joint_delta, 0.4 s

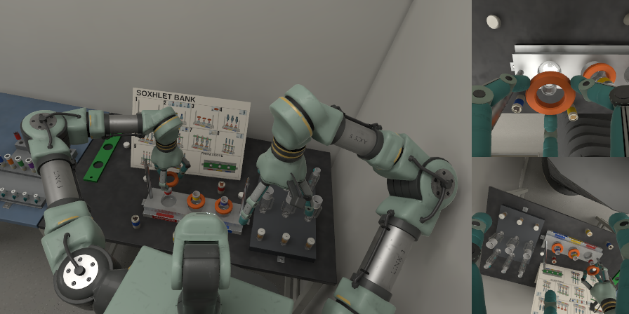R joints 117 18 -64 111 -107 142 141, 310 -51 431, 0 0 -100, 0 100 0, 142, tips 0 -82 147, 71 41 147, -71 41 147. L joints 101 52 -105 109 -116 99 -26, 471 280 152, 0 0 -100, 64 -77 0, 55, tips 0 35 146, 31 -18 146, -31 -18 146. Torso joints 342. Base. Camera -122 -49 1008, 66 14 -74, 31 -95 10

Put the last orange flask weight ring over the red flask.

R500501500500500500499500 L486515498531489489523485t500490498i489507497m511508497
